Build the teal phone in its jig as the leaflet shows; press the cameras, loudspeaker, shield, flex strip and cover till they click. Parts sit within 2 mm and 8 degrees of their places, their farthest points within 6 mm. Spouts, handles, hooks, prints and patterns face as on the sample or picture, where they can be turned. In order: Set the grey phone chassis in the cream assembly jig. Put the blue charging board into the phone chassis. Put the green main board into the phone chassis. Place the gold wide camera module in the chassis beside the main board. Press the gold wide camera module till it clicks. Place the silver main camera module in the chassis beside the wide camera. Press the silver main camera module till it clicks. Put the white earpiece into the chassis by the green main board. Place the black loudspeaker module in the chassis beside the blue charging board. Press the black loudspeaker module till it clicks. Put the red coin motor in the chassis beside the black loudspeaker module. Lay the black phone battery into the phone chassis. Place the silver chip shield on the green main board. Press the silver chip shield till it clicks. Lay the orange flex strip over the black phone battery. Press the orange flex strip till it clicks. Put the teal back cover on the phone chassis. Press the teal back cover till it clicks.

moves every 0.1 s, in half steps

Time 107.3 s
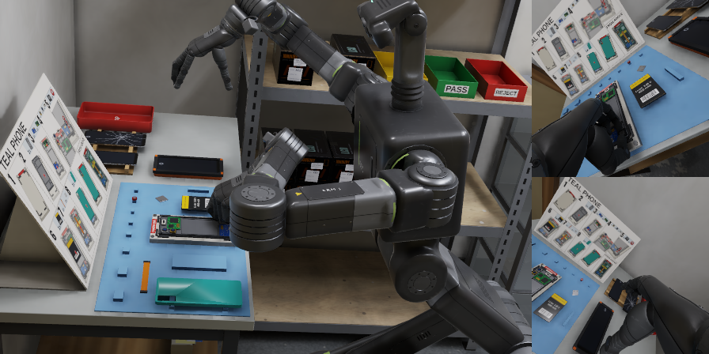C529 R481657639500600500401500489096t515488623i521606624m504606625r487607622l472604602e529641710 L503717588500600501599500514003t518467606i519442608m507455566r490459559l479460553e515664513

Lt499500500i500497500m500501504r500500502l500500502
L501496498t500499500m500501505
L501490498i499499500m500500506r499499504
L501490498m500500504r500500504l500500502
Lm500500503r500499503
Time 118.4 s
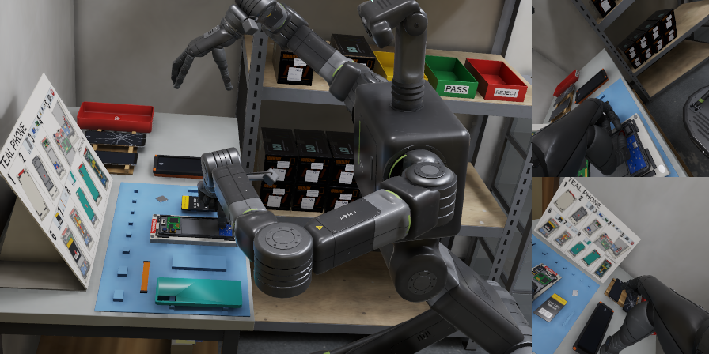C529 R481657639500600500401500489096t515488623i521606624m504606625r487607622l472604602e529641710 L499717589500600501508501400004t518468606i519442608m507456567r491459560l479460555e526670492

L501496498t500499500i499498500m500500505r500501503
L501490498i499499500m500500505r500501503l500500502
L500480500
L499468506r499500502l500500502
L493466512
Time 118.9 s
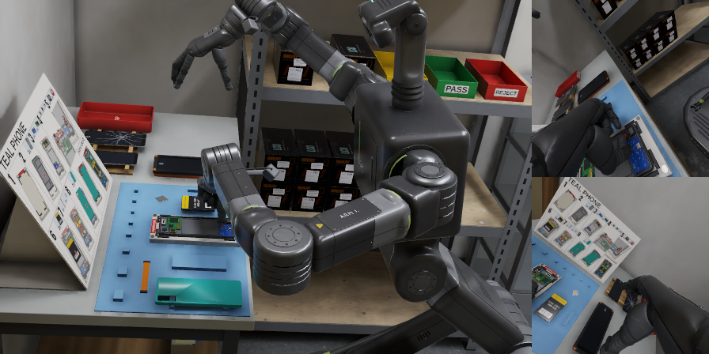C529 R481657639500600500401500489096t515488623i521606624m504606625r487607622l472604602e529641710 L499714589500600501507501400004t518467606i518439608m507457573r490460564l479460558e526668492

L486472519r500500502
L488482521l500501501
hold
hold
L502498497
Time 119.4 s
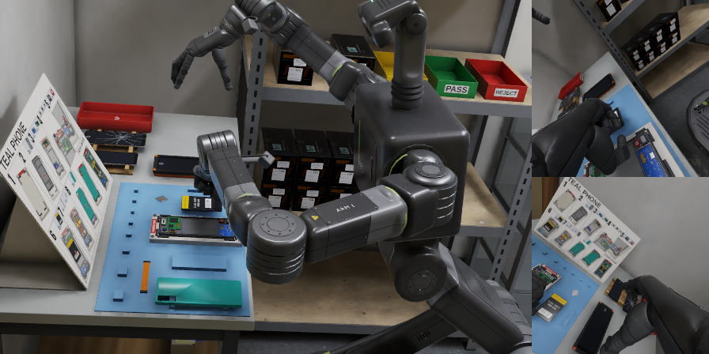C529 R481657639500600500401500489096t515488623i521606624m504606625r487607622l472604602e529641710 L496710593500600500507500400004t518467606i518439608m507457574r490460566l478461559e523667496

hold
Lt500501501i500499502
Lt500507508i498490511
Lt501521517i497473517
Lt498537516i497464513
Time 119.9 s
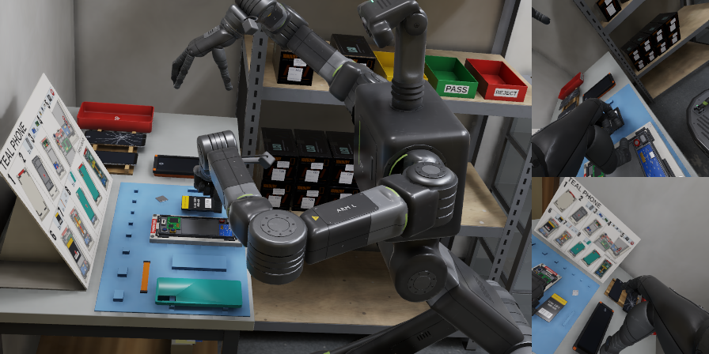C529 R481657639500600500401500489096t515488623i521606624m504606625r487607622l472604602e529641710 L496710593500600501508501400019t518476616i516426621m507456574r490460566l478461559e523667496

Lt498534508i499471504
Lt498522500i501483498
Lt499510498
hold
hold
L495498509t500494501i500506501
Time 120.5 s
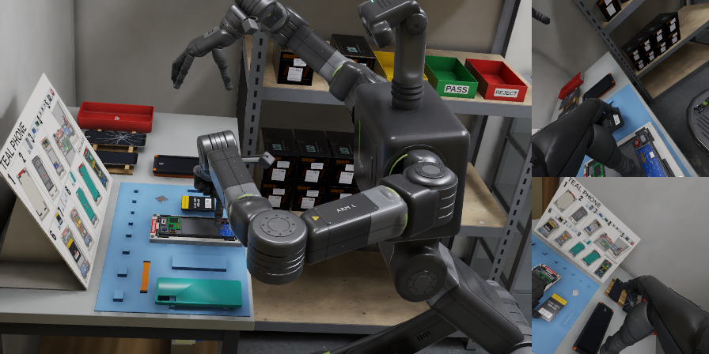C529 R481657639500600500401500489096t515488623i521606624m504606625r487607622l472604602e529641710 L496710593500600501508501400070t516512623i515396624m507456574r490460566l478461559e523667496

L485498521t500489501i500511501
L473498537t499486501i499511500e477492542
L466498547t499489500
L464498551t500495500i500501499
L466502547t500497500i500502500
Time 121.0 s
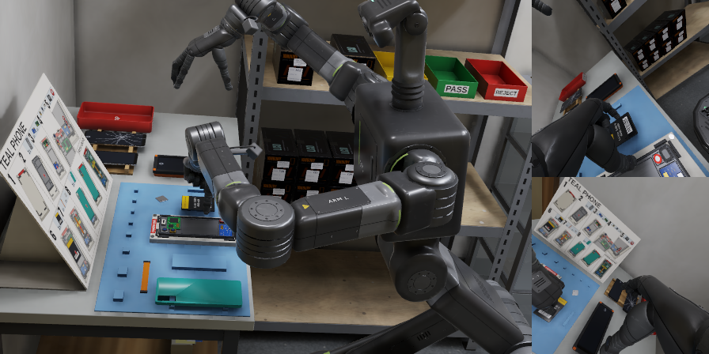C529 R481657639500600500401500489096t515488623i521606624m504606625r487607622l472604602e529641710 L489710602500600500507500400048t515496624i515410625m507456574r490460566l478461559e518666506

L476506535t501490500i501511500m500500499r500499498l501500499
L487510518t500497500i500504500m500500501r500500499l501500500
L496508507t500502500i500498500r499500500
L500502500r500500501
hold
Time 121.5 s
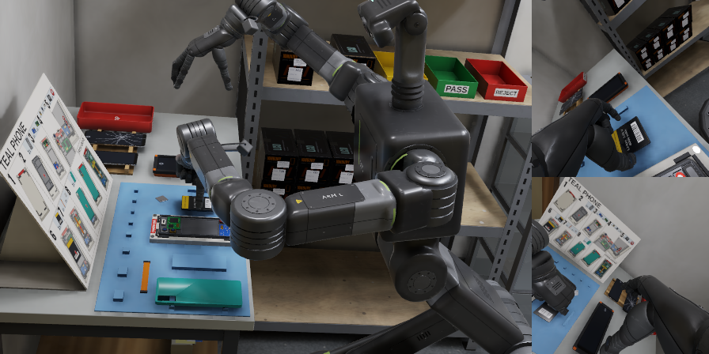C529 R481657639500600500401500489096t515488623i521606624m504606625r487607622l472604602e529641710 L485712608500600500507500400044t515494625i515412625m507456574r490460566l479461559e516667512

hold
hold
L501506498
L501514498
L503518499
L503514499
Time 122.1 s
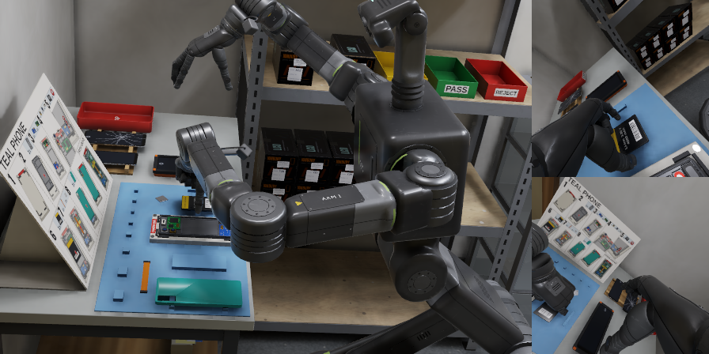C529 R481657639500600500401500489096t515488623i521606624m504606625r487607622l472604602e529641710 L485715608500600500508500400046t515495625i515412625m507456575r490460566l479461559e516669512

L503508499
L501504498
L501502498
hold
hold
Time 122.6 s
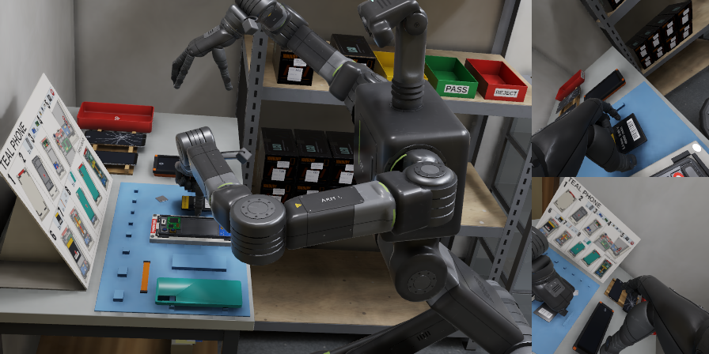C529 R481657639500600500401500489096t515488623i521606624m504606625r487607622l472604602e529641710 L485716608500600501508501400046t515495625i515412625m507456575r490460566l479461559e516670512

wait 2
Lt500495500i500505500
hold
Li500505500
Lt500496500i500505500
Li500505500
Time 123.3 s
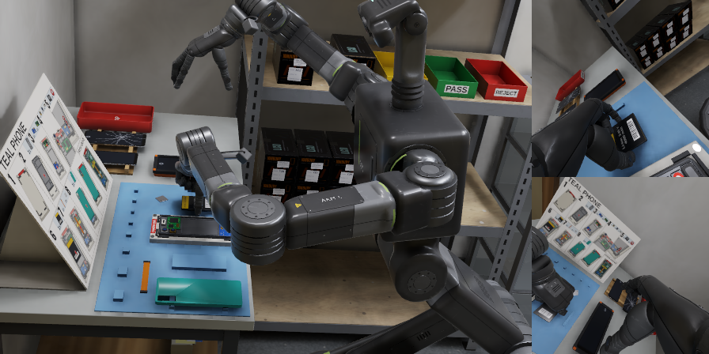C529 R481657639500600500401500489096t515488623i521606624m504606625r487607622l472604602e529641710 L485716608500600501507501400037t515490625i515419625m507456575r490460566l479461559e516670512

Lt500497500i500505500
Lt500498500i500503500m500500499
Lt500493500i500507500m500500497r500500498l500500499
Lt501488499i501511499r500500497l500500497
Lm500500497
L504494498t501487499i501512499m500500497r500500497l501500497
L504490498m500500497r500500497
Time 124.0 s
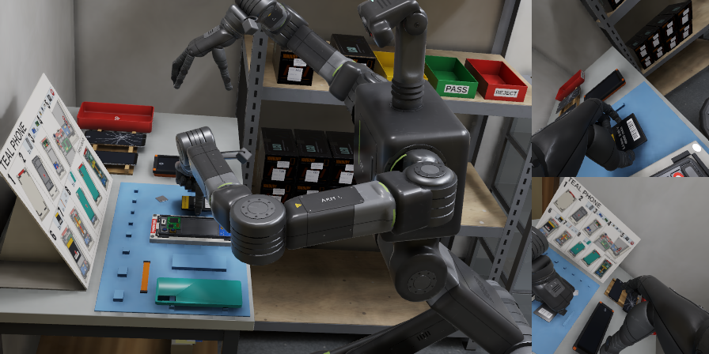C529 R481657639500600500401500489096t515488623i521606624m504606625r487607622l472604602e529641710 L485716608500600500507500400035t515488625i515420626m507456570r491460563l479461556e516670512

L501480498m500500497l501499498
L502472497i501513498m500500497r499500497l500500498
L503468483
L507472458m500500497r500499497l500500498e509482466
L508482432e519488446
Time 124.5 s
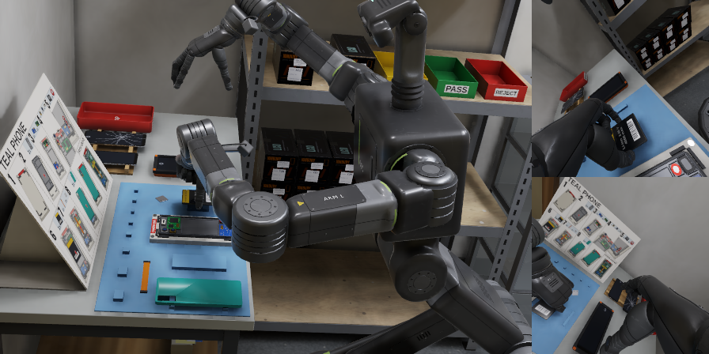C529 R481657639500600500401500489096t515488623i521606624m504606625r487607622l472604602e529641710 L485710604500600500507501400035t515489625i515421625m507456566r490460559l479460553e517667509

L510492417e531498434
L511496413t500488499i501512499m500499498r499499499l500499499e535504435
L512498423
L509504440
L505508461t500487499r500499499l500499499
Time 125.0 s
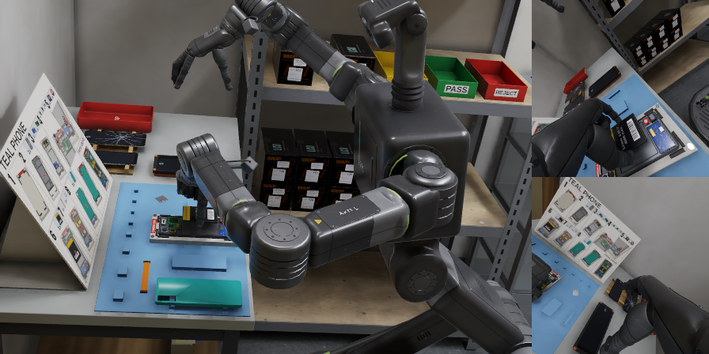C529 R482657639500600500401500489096t515488623i521606624m504606625r487607622l472604602e529641710 L487710584499600501508501400035t515489625i515421626m507455563r490458557l478459552e525667493

L504508479498500499500
hold
hold
hold
hold
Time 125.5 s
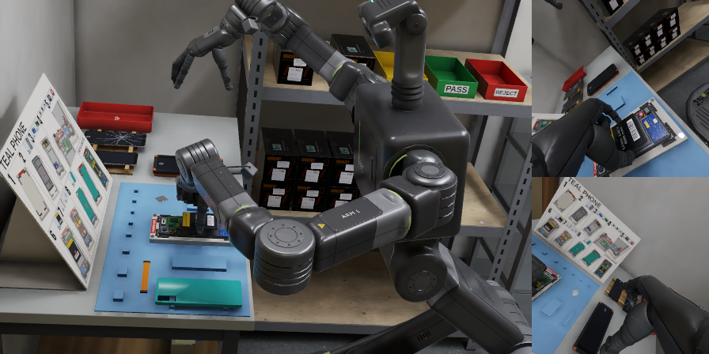C529 R481657639500600500401500489096t515488623i521606624m504606625r487607622l472604602e529641710 L488711582500600500508500400035t515489625i515421626m507455563r490458556l478458551e526668491

hold
L502502497
L504506498501500498500
L504506498
L503502499
L501500498
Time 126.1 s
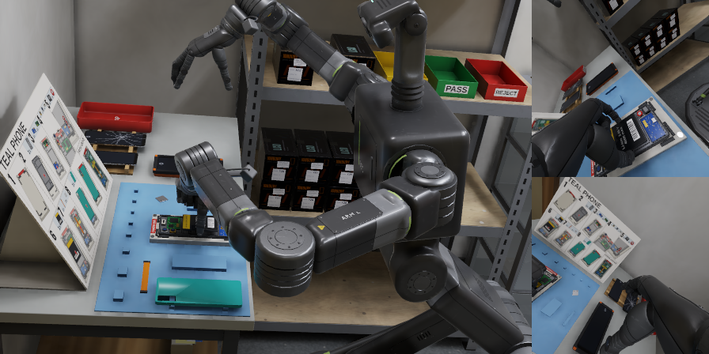C529 R481657639500600500401500489096t515488623i521606624m504606625r487607622l472604602e529641710 L488713582501600500508500400035t515489625i515421626m507455563r490458556l478458551e527669491

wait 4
Lt500494500i501506500
Lt501500500i500501500
Lt500501500i500499500
Lt500502500i500498500
Lt500502500i500498500
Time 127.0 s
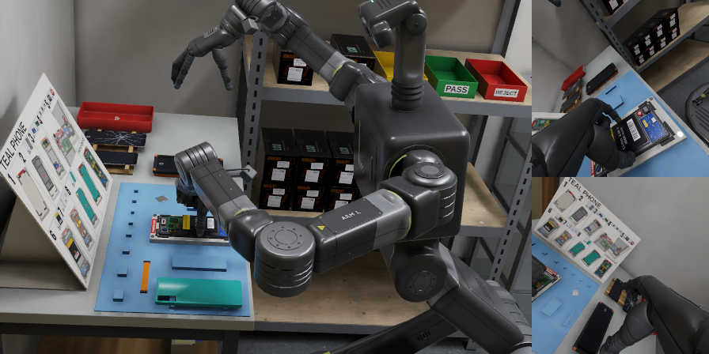C529 R481657639500600500401500489096t515488623i521606624m504606625r487607622l472604602e529641710 L488713582501600500508500400038t515490625i515418626m507455563r490458556l478458551e527669491

Lt500503500i500497500
Lt500502500i500496500m500501503r500501502l500501502
Lt500500499m500501507r500501504l500501503
Lt500499500i500499500m500502507l501503504
Lm500500506r500501506l501501505
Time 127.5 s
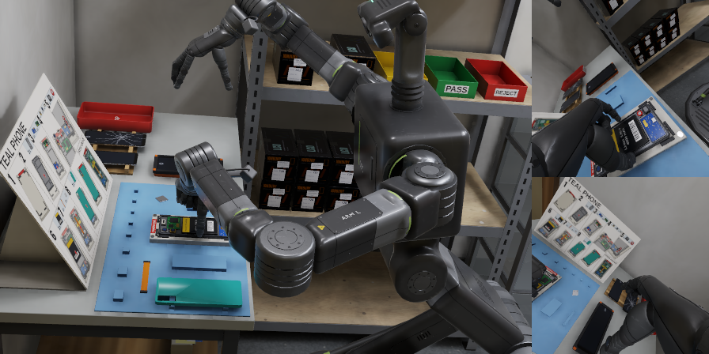C529 R481657639500600500401500489096t515488623i521606624m504606625r487607622l472604602e529641710 L488713582501600500508500400041t515492624i515414626m507457569r490459560l478460554e527669491

Lm500500504
Lm500499503r500501505l500500503
Lr500500502
Lt500501500i500499500
Lt500505500i500494500
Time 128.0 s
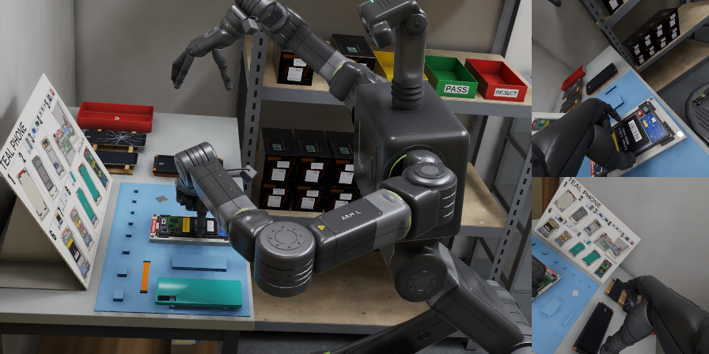C529 R481657639500600500401500489096t515488623i521606624m504606625r487607622l472604602e529641710 L488713582501600500508500400042t515492625i515414626m507456574r490460565l478461558e527669491

Lt500512500i500487500
Lt500517499i501483498r500500501l501500501
Lt500515498i501487498m500500501
hold
hold
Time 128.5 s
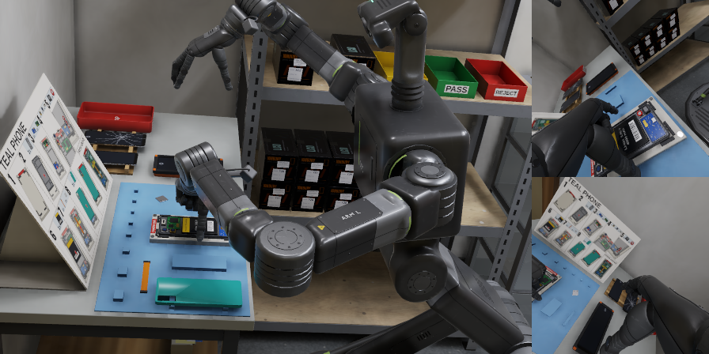C529 R481657639500600500401500489096t515488623i521606624m504606625r487607622l472604602e529641710 L488713582501600500508500400071t515512623i515394624m507456574r490460566l479461559e527669491

hold
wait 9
L503486499t500495501i500505501
L502478501t500488502i500512502
L494480510500494500500t500485501i499516498
L485490521500488500500t500487496i500514494
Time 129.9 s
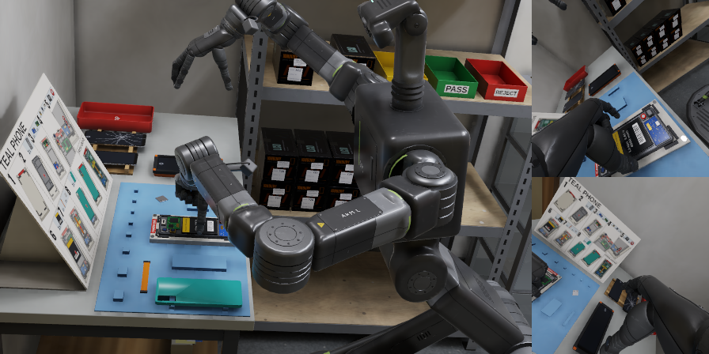C529 R482657639500600500401500489096t515488623i521606624m504606625r487607622l472604602e529641710 L487710583501600500510500401050t515498625i515410624m507456574r490460566l479461559e526668492

L473496533499480502500t500490491i500512487
L463498545499472502500t501489483i501511485e474484538
L458498554500466500500t501491486i501510489e471480548
L455496559502464501500t501489491i502510495
L452498560501464503500t501489497i501506499
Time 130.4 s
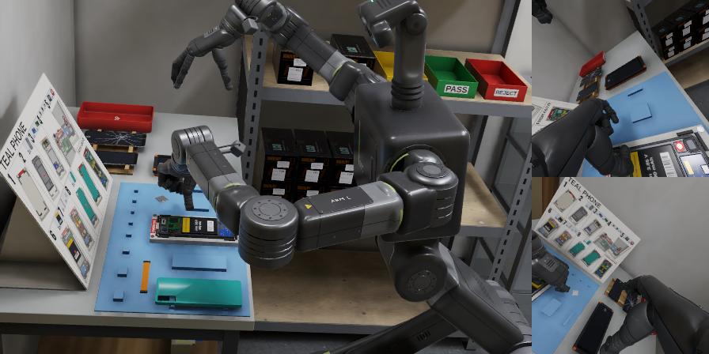C529 R481657639500600500401500489096t515488623i521606624m504606625r487607622l472604602e529641710 L476710596501600500536500407024t517481607i517428607m507456574r490460566l479461559e520664502

L452498560501464503500t500494499i500505500
L452498560499464502500
L453498558499464502500i500502500
L461510549501470503500
L472524534501476503500t500498500
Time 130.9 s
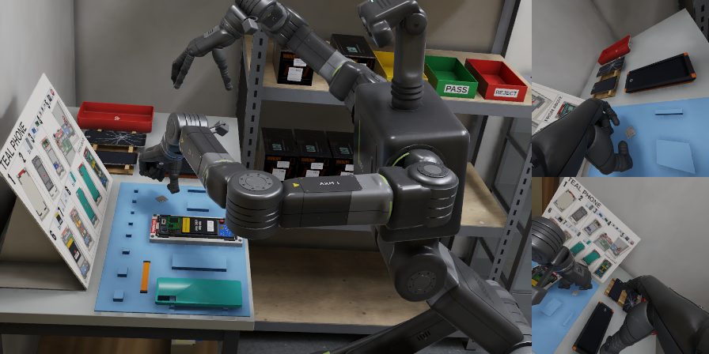C529 R481657639500600500401500489096t515488623i521606624m504606625r487607622l472604602e529641710 L464711611500600500562500421017t516477606i517432607m507456574r490460566l479461559e513662519

L487534518t500499500i500502500e493510526
L495532504t501495498i501506498m500500497r500500498l500500498
L501520498500498500500t500499500i500501500m499500500r500500499l500500501
Li500498501r500500501l500500501
Lt500501501r500500501
